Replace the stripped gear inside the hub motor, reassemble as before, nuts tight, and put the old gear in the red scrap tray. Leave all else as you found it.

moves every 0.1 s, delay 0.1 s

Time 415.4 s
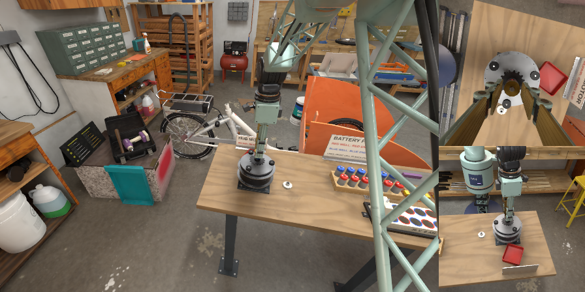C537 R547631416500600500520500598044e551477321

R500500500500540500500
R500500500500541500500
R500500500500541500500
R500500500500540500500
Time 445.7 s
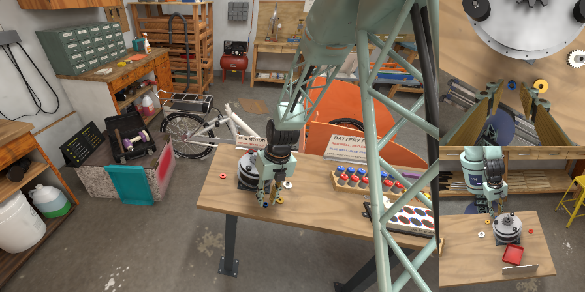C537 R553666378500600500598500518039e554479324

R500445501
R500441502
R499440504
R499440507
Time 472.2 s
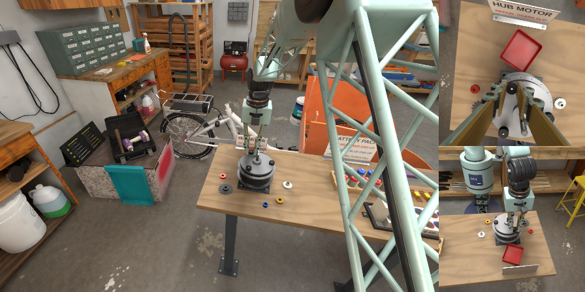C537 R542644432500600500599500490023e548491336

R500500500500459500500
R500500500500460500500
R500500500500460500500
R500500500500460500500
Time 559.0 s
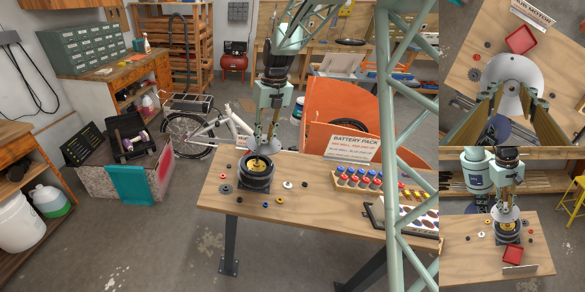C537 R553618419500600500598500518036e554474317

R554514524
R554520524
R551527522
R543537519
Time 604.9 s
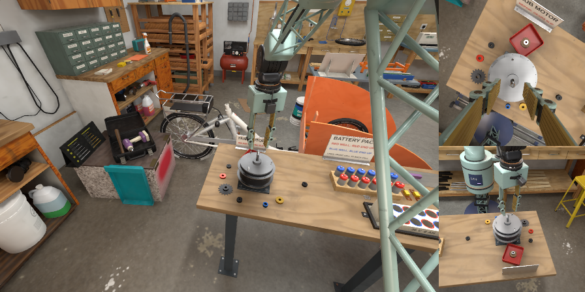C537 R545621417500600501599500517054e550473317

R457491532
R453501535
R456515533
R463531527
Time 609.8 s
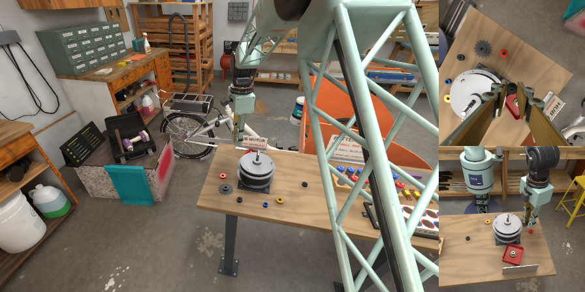C537 R526632436500600500472500596023e539490334

R528504493500463500500
R526508493500463499500
R521509494500463499500
R515509496500461499500
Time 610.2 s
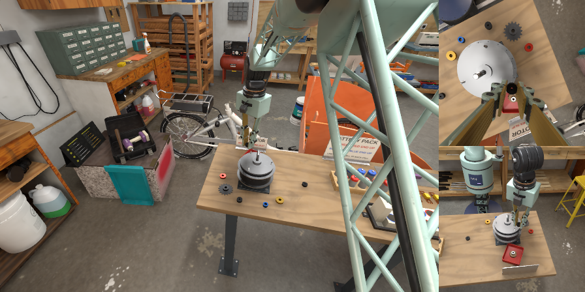C537 R538635432499600500425499567023e546488332

R509510498500460499500
R504509499500466499500
R501505499500481499500
hold
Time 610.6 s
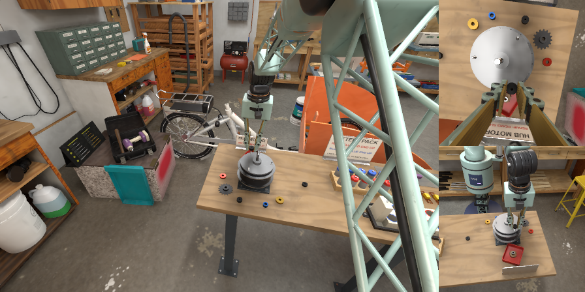C537 R542638432500600500402500520023e548488333

hold
hold
R500502501
R500505501
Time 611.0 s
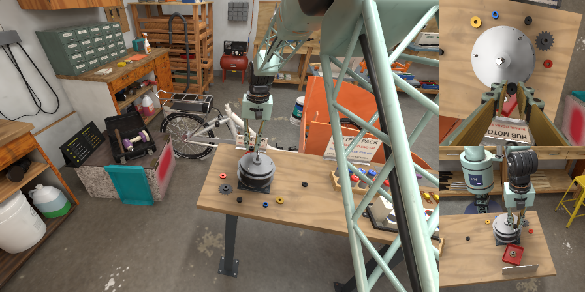C537 R542638432500600500402500519023e548488333

R500508500
R500510499
R500510500
R500510500
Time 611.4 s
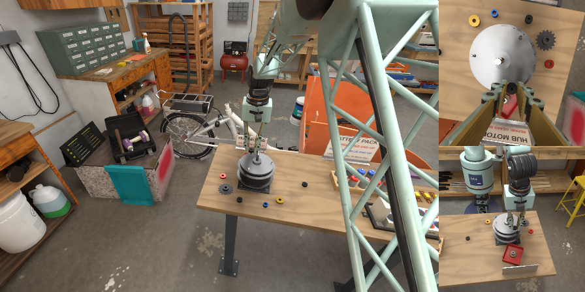C537 R542642432500600500402500519023e548490334

hold
R500502500
hold
hold
R500502500500518500500
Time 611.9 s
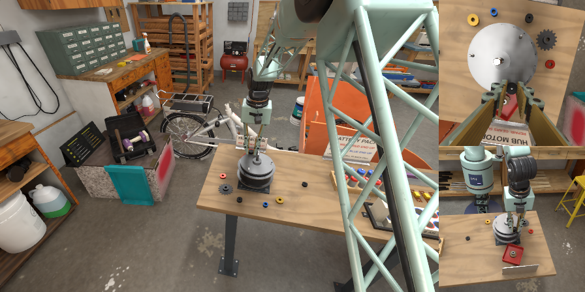C537 R542644432500600500402500519023e548491335

R500502500500535500500
R500502500500541500500
R500502500500542500500
R500502500500541500500
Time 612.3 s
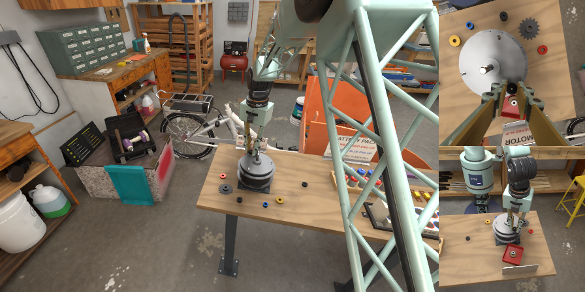C537 R541644432500600500422500563023e548491336

R500502500500540500500
R500502500500541500500
R500502500500542500500
R500502500500542500500
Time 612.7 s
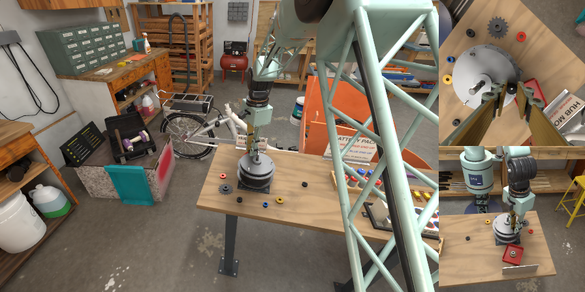C537 R541644432500600500472500596023e548491336

R500502500500542500500
R500502500500542500500
R500502500500542500500
R500502500500542500500
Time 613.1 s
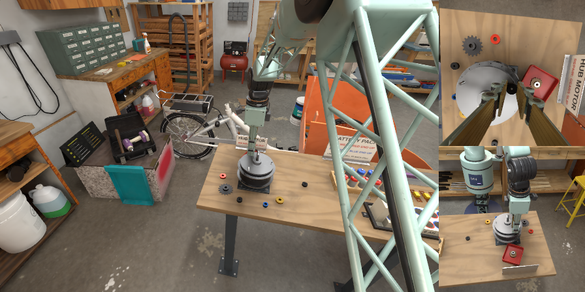C537 R541644432500600500534500594023e548491336

R500502500500542500500
R500502500500542500500
R500502500500542500500
R500502500500542500500
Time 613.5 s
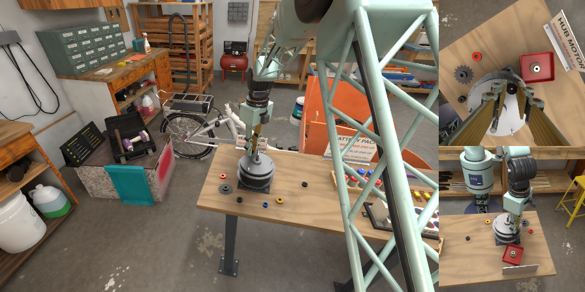C537 R541644432500600500582500557023e548491336

R500502500500542500500
R500502500500542500500
R500502500500542500500
R500502500500542500500
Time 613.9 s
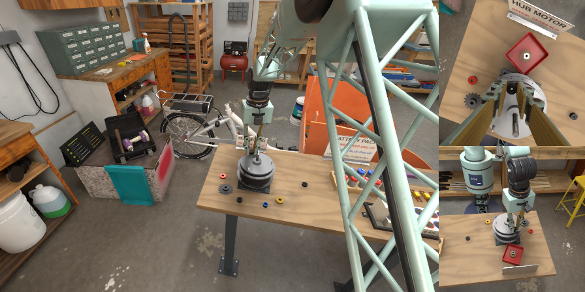C537 R542644432500600500600500498023e548491336

R500502500500542500500
R500502500500542500500
R500502500500542500500
R500502500500542500500
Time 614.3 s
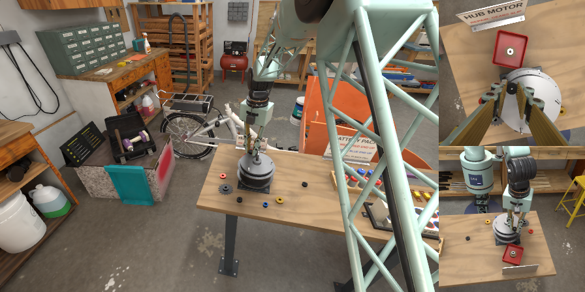C537 R542644432500600500580500440023e548491336

R500502500500542500500
R500502500500542500500
R500502500500542500500
R500502500500542500500
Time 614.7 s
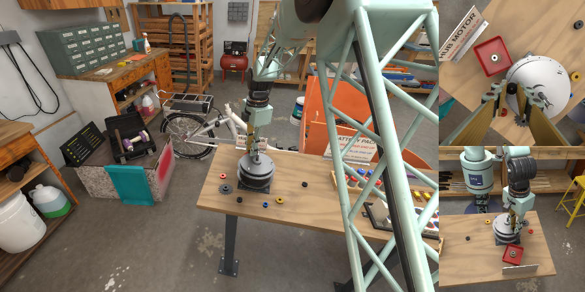C537 R542644432500600500530500404023e548491336

R500502500500542500500
R500502500500542500500
R500502500500543500500
R500502500500542500500
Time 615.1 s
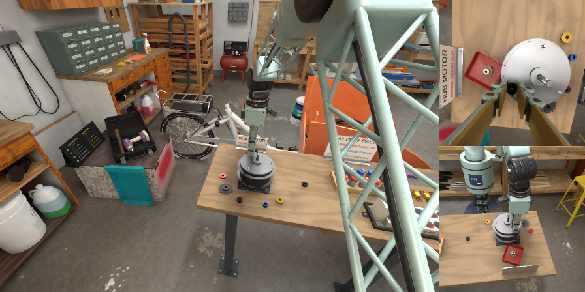C537 R542644432500600500468500405023e548491336

R500502500500542500500
R500502500500542500500
R500502500500537500500
R500501500500521500500
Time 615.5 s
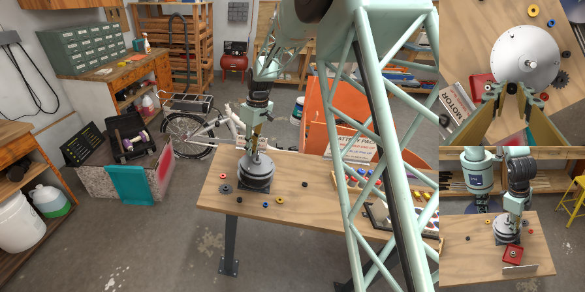C537 R542644432500600500419500441023e548491336

R500501500500507500500
hold
hold
R500501500500500500512
hold
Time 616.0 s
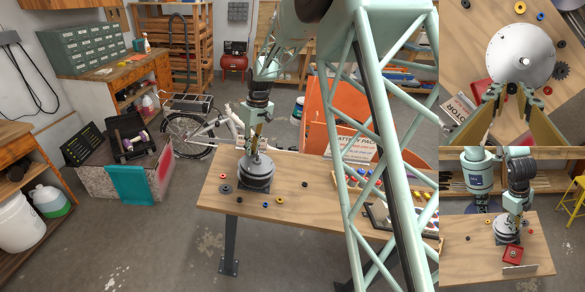C537 R542644432500600500413500451023e548491336

hold
hold
hold
hold
R500500500500495500500
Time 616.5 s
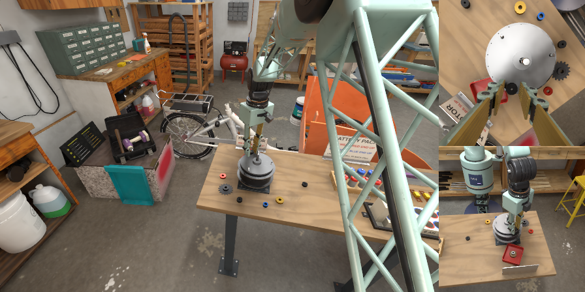C537 R542644432500600500413500451035e548491336

R500500500500480500500
R500500500500466500500
R500500500500460500500
R500500500500459500500
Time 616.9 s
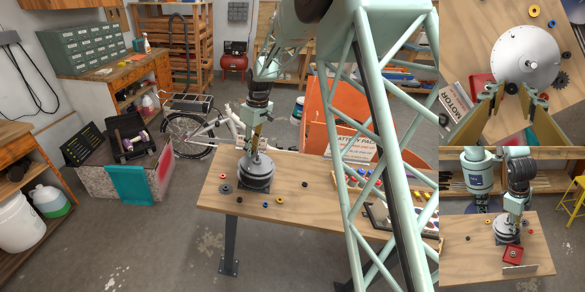C537 R542644432500600500429500429035e548491336

R500500500500459500500
R500500500500460500500
R500500500500460500500
R500500501500460500500
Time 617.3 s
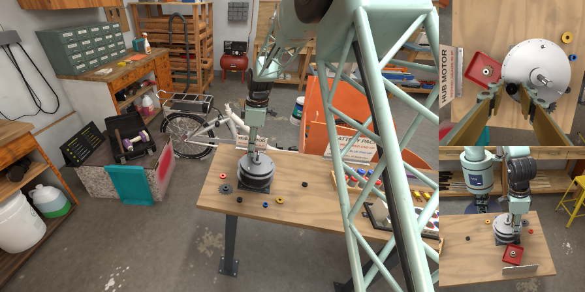C537 R542644432500600500483500401035e548491336

R500500500500460500500
R500500500500460500500
R500499500500460500500
R500500500500460500500
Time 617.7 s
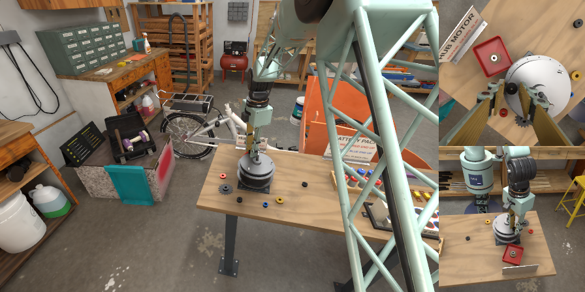C537 R542644432500600500542500409035e548491336

R500500500500459500500
R500500500500459500500
R500500500500460500500
R500500500500460500500
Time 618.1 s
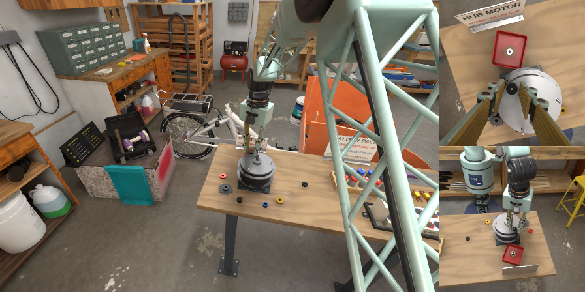C537 R542644432500600500587500451035e548491335

R500500500500460500500
R500500500500460500500
R500500500500459499500
R500500500500459499500
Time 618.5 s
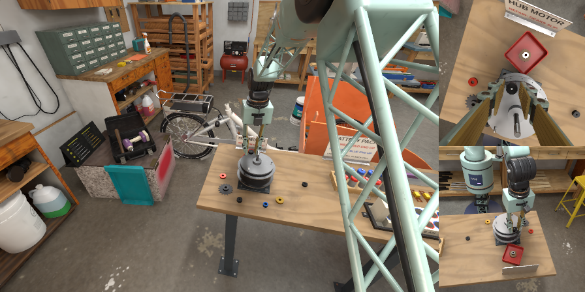C537 R542644432500600500600500509035e548491336

R499499500500460500500
R500499500500460500500
R500500500500460500500
R500500500500460500500
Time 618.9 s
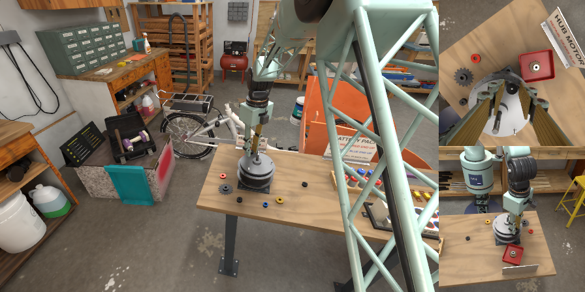C537 R541644432500600500571500570035e548491335

R500500500500460500500
R500500500500459500500
R500500500500459500500
R500500500500460500500
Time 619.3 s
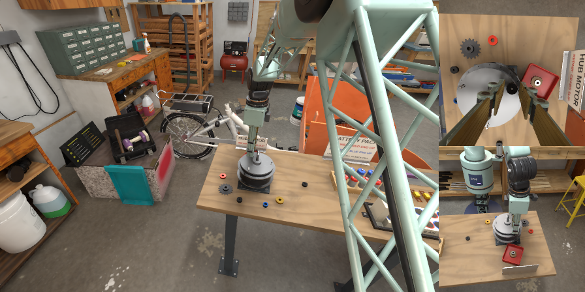C537 R541644432500600500525500597035e548491335

R500500500500460500500
R500500501500460500500
R500500500500467500500
R500500500500483500500
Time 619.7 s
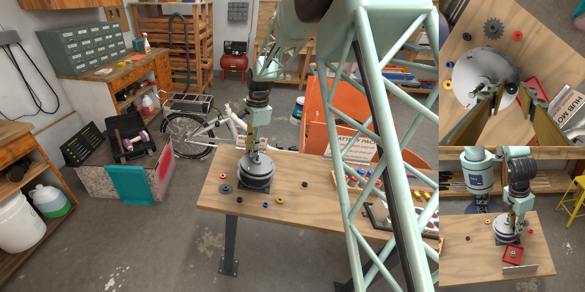C537 R541644432500600500465500594035e548491335

hold
hold
R500500500500501500465
hold
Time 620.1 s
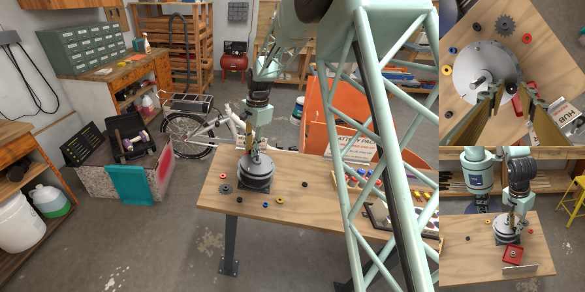C537 R541644432500600500451500587035e548491336

hold
hold
hold
hold
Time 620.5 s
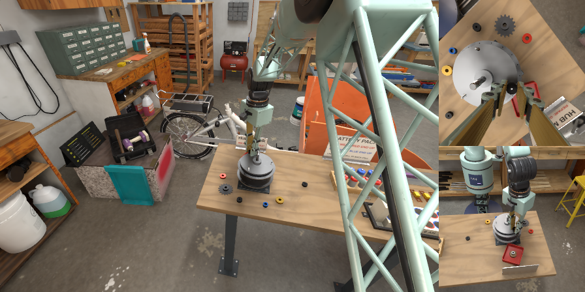C537 R541644432500600500452500588023e548491336

R500499500500507500500
R500499500500523500500
R500499500500536500500
R500500500500541500500
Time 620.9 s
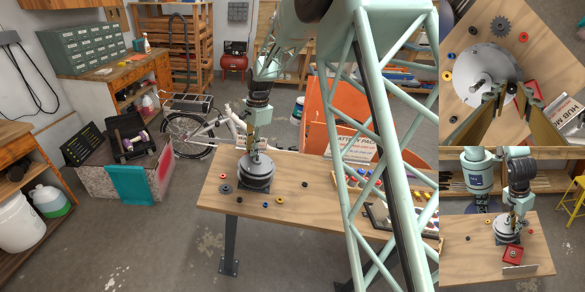C537 R542644432500600500466500594023e548491335

R500500500500541500500
R500500500500540500500
R500500500500540500500
R500500500500540500500
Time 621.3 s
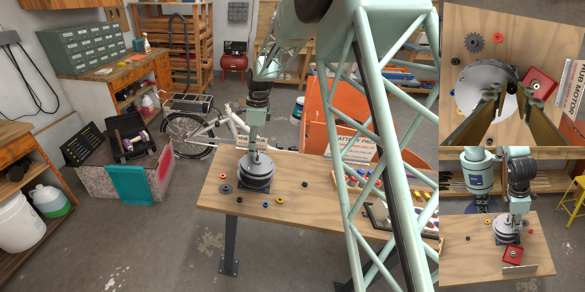C537 R542644432500600500526500596023e548491336

R500500500500540500500
R500500500500541500500
R500500500500541500500
R500500500500540500500
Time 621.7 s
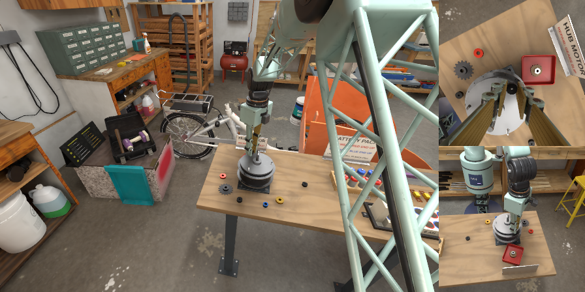C537 R542644432500600500577500564023e548491336

R500500500500540500500
R500500500500540500500
R500500500500540500500
R500500500500541500500
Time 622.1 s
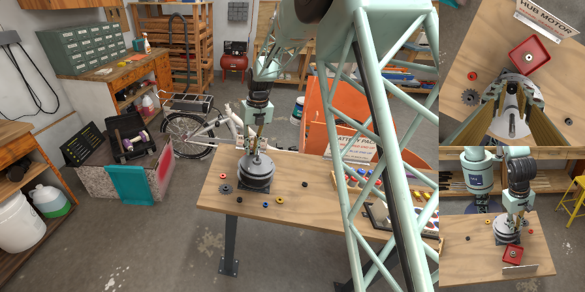C537 R542644432500600500600500508023e548491336

R500500500500541500500
R500500500500540500500
R500500500500540500500
R500500500500541500500
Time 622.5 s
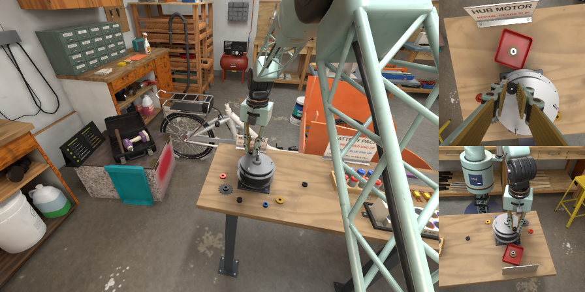C537 R542644432500600500586500450023e548491336

R500500500500541500500
R500500500500540500500
R500500500500540500500
R500500500500540500500
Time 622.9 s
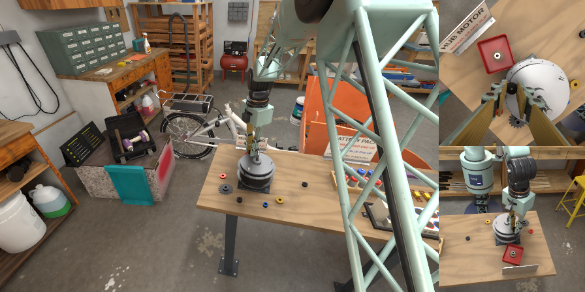C537 R542644432500600500542500409023e548491336

R500500500500540500500
R500500500500541500500
R500500500500541500500
R500500500500540500500
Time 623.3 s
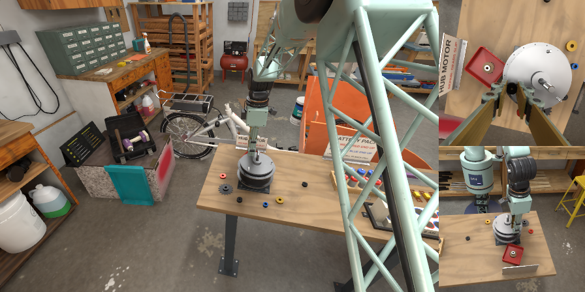C537 R542644432500600500474500403023e548491336

R500500500500540500500
R500500500500541500500
R500500500500540500500
R500500500500530500500
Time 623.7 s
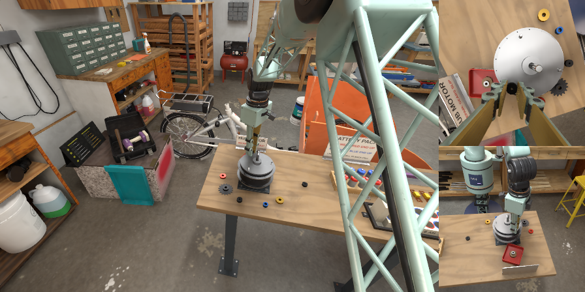C537 R542644432500600500429500430023e548491336

hold
R500500500500503500500
hold
R500500500500500500512
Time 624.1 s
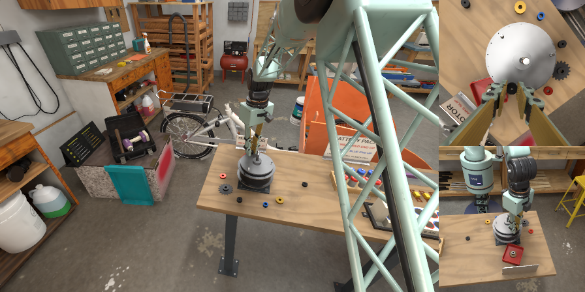C537 R542644432500600500412500452023e548491336

hold
hold
hold
hold
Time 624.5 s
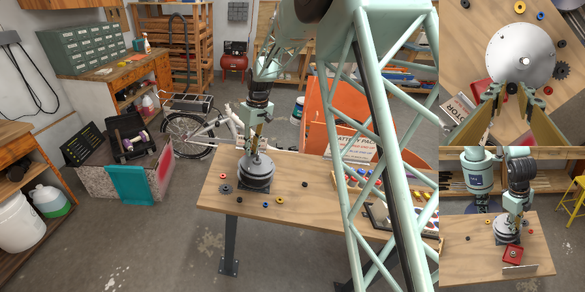C537 R542644432500600500412500452035e548491336

R500500500500489500500
R500500500500473500500
R500500500500462500500
R500500500500460500500
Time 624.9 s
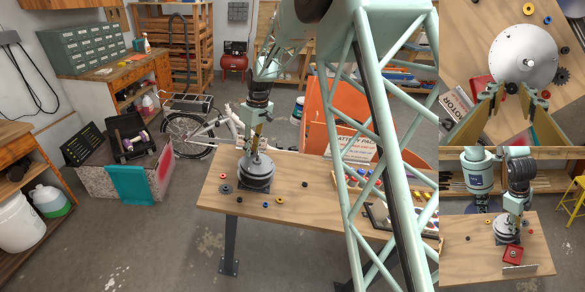C537 R542644432500600500423500436035e548491336

R500500500500460500500
R500500500500459500500
R500500500500459500500
R500500500500460500500
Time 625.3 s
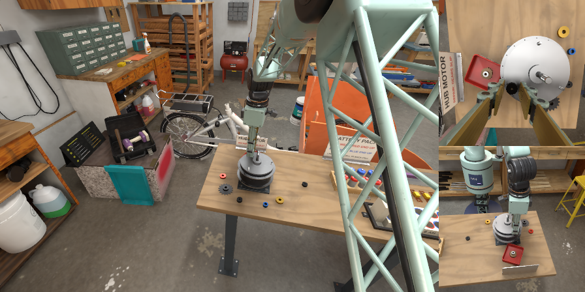C537 R541644432500600500482500402035e548491336

R500500500500460500500
R500500500500460500500
R500500500500460500500
R500500500500460500500
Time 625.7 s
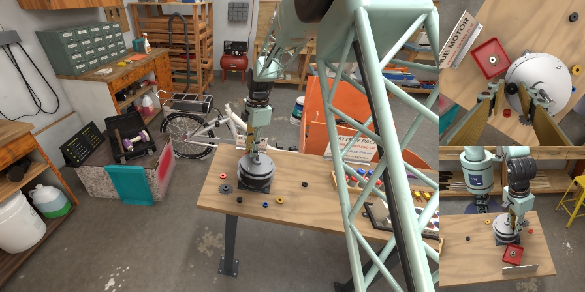C537 R541644432500600500534500406035e548491335

R500500500500459500500
R500500500500459500500
R500500500500460500500
R500500500500460499500
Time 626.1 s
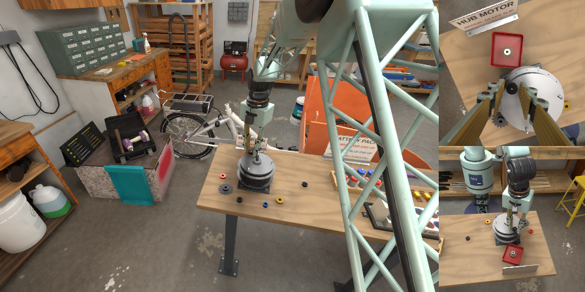C537 R542644432500600500582500443035e548491336

R500500500500460499500
R499500500500460500500
R500500500500460500500
R500500500500460500500
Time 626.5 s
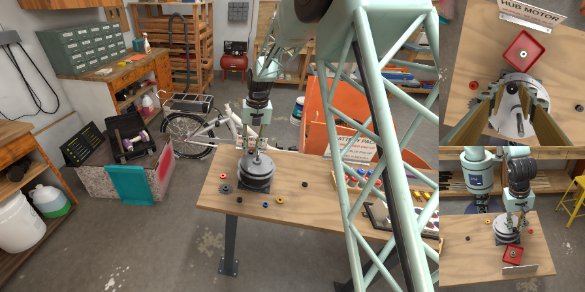C537 R541644432500600500600500500035e548491336

R500499500500459500500
R500499500500459500500
R500500500500460500500
R500500500500460500500
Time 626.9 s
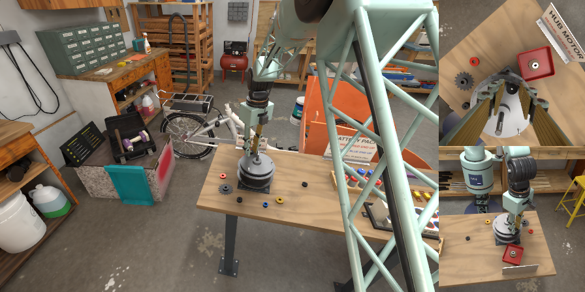C537 R541644432500600500582500558035e548491335

R500500500500460500500
R500500500500460500500
R500500501500460500500
R500500501500460500500
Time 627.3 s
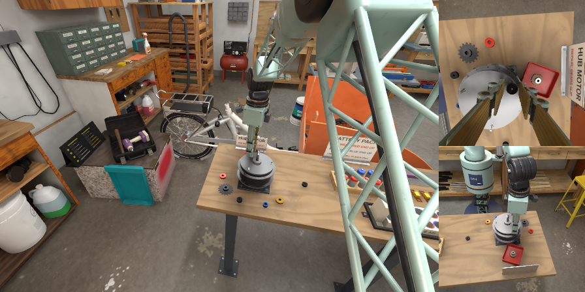C537 R541644432500600500534500594035e548491336

R500500500500460500500
R500500499500459500500
R500500500500460500500
R500500500500473500500
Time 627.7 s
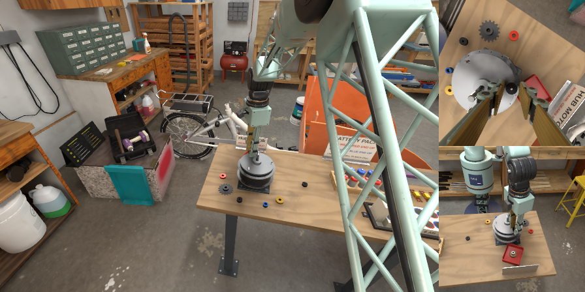C537 R541644432500600500474500596035e548491336

hold
hold
R500500500501501500465
hold
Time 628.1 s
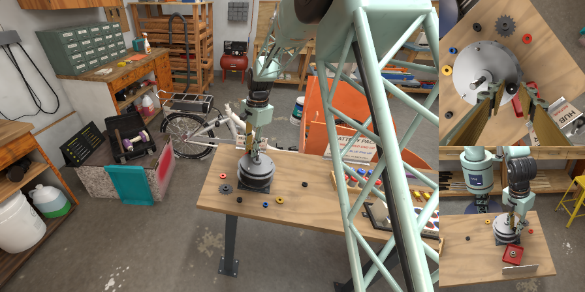C537 R541644432500600500451500587035e548491336

R500499500500500500500
hold
hold
hold
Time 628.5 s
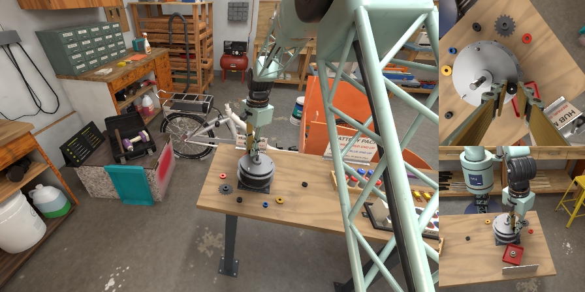C537 R541644432500600500452500587023e548491335

R500500500500501500500
R500500500500514500500
R500500500500530500500
R500500500500539500500
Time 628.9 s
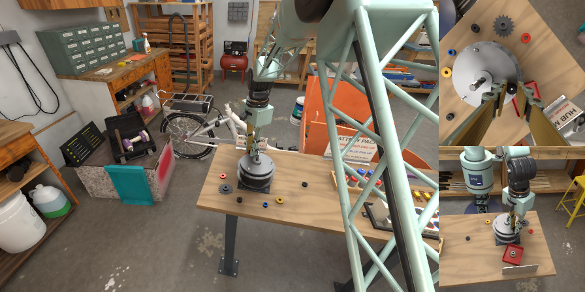C537 R541644432500600500459500591023e548491335

R500500500500540500500
R500500500500540500500
R500500500500540500500
R500500500500540500500
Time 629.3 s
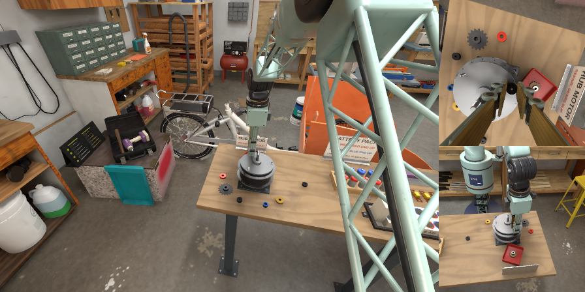C537 R541644432500600500517500599023e548491335

R500500500500540500500
R500500500500541500500
R500500500500541500500
R500500500500540500500
